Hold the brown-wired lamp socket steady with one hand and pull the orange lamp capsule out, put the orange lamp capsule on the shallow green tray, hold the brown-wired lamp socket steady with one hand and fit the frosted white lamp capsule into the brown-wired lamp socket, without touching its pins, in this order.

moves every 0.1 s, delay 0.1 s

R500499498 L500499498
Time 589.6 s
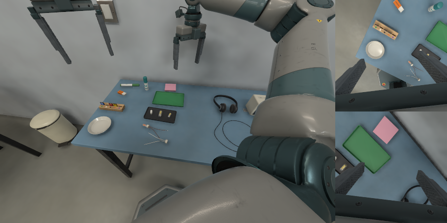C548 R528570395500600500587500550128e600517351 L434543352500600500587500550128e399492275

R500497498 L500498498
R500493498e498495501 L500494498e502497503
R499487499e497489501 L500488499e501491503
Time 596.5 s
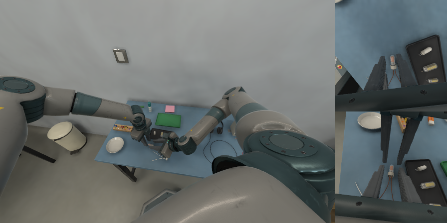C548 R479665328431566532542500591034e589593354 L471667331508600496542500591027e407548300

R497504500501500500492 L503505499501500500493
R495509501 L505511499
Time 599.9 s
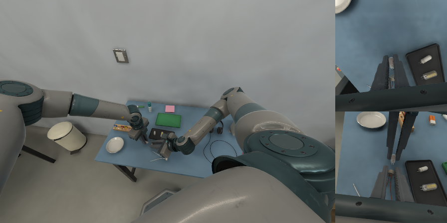C548 R477667329431565532542500591016e587594354 L466669334508600497542500591011e404550299

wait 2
L497488506501505501500
L497479516502510503500
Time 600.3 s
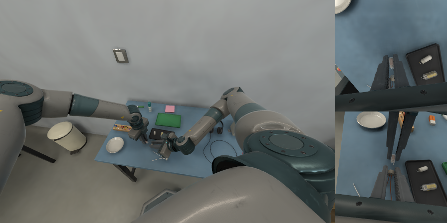C548 R477667329431565532542500591016e587594354 L466669334508600497542500591011e404550299

L507477534503520505500
L520484547504527506500
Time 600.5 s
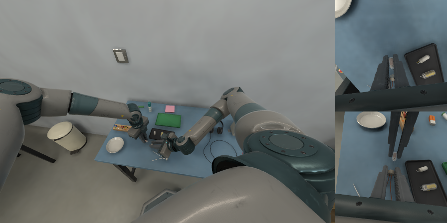C548 R477667329431565532542499591016e587594354 L466666336507600497546499589011e405548299

L532491558505533507500
Re501499501 L537495561507535507500e554527517
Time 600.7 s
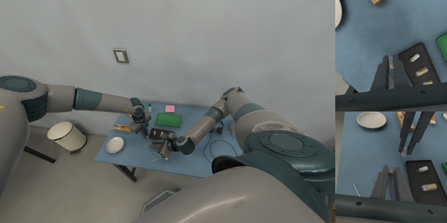C548 R477667329431565532542499591016e587594354 L468663343504600498559500581011e410548302

L539497562508536506500e555532514
L539498561509535505500e552536509
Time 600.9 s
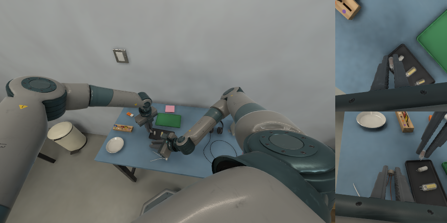C548 R477667329431565532542499591016e587594354 L473662351500600499570500571011e420551305

L536500558509533504500e554534507
L532505551509530503500e549532503
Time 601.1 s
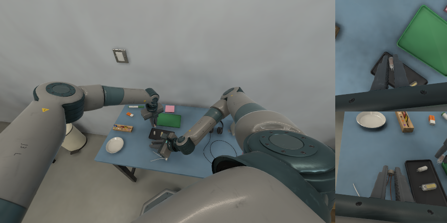C548 R477667328431565532542500591016e587594354 L481662364497600505587500550011e428557307

L522513536508523502500
L513518520506515501500
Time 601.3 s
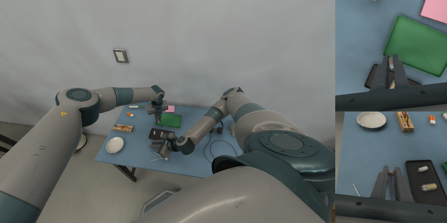C548 R477667328431565532542499591016e587594354 L487662374497599509594500533011e437563308

L504515507504508501500
L501508501
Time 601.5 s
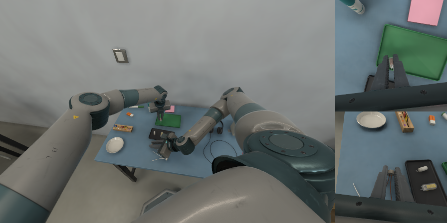C548 R477667328431565532542500591016e587594354 L489664378497599512597500524011e442567307

hold
hold
